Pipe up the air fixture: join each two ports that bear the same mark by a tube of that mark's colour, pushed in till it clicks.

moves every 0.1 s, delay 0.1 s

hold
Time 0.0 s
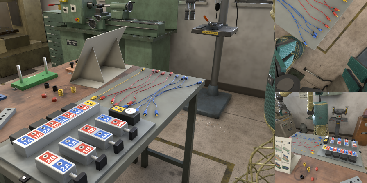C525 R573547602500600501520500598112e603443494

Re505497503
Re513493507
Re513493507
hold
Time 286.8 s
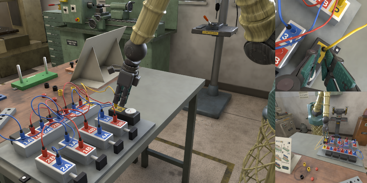C525 R480612473471595510528498596014e553452447

hold
R500507500
R500511500
R500513500
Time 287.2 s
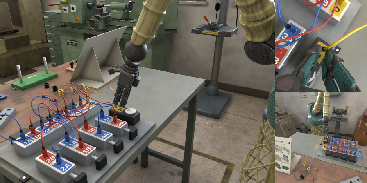C525 R480613473470595510528498596014e552453448

R500515500
R499519500
R499521500
R499518500
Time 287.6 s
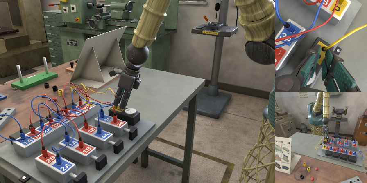C525 R480615473468594511528498596015e550453451

R499517500
R500513500
R500508500
R500504500
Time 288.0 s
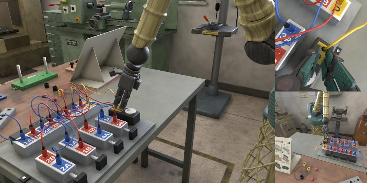C525 R480615473468594511528498596014e550453452

R500500500
R500498500
hold
hold
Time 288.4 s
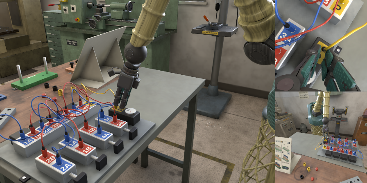C525 R480615473471595510528498596014e551453449

R501498500500500500510
R501498500500500500507
hold
hold
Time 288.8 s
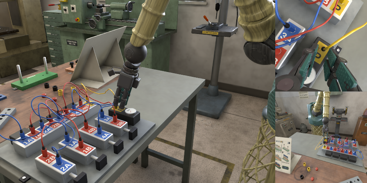C525 R480614473471595510528499596021e551453449

R502494499
R505483498
R509471498e528487480
R511464499
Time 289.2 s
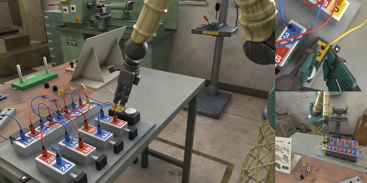C525 R481609473471595510528499596022e555451447

R510464502
R507469508
R505471514500500500540
R504472520501500500540
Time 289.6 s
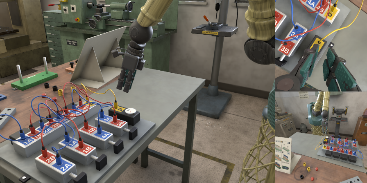C525 R485594475471595510528499596022e569445440

R504472525501500500540
R502472529500500500540
R500473535500500500540
R500473540500500500538
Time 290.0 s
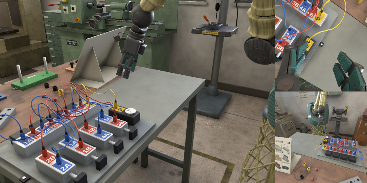C525 R487583485470595510527499596073e577440444

R500476536e507495512
R500481529e504497507
R500489518e502499504
R500495507e500500501
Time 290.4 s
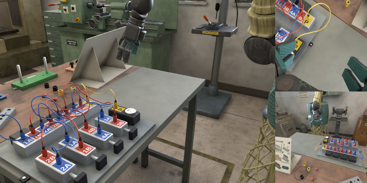C525 R487572501470595509527499596112e581437450

Re500501498
R500500499501500500500
R500500499
hold
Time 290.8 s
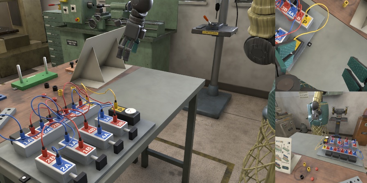C525 R487572502471595510527499596112e581437451

hold
hold
hold
hold
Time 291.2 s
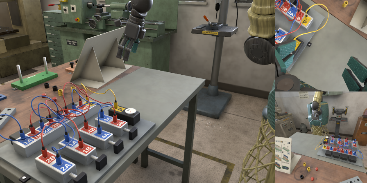C525 R487571502471595510527498596112e581437450

hold
hold
hold
hold
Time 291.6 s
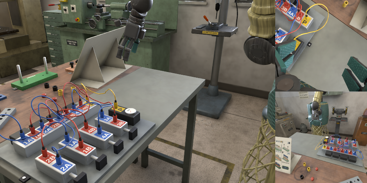C525 R487572502471595510527498596112e581437450

done
